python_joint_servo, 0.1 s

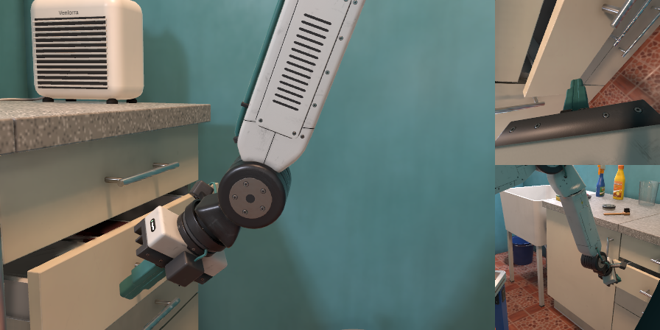R joints 59 63 96 -22 -29 -125, 664 -657 53, 54 -53 -66, -83 -18 -53, 0. Camera 824 -36 313, -46 -87 -15, -88 47 1
arm.servo_j([1.023, 1.099, 1.676, -0.383, -0.505, -2.178])
arm.gripper.move(0.000)

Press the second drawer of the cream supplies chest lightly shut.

arm.servo_j([1.020, 1.108, 1.666, -0.372, -0.520, -2.186])
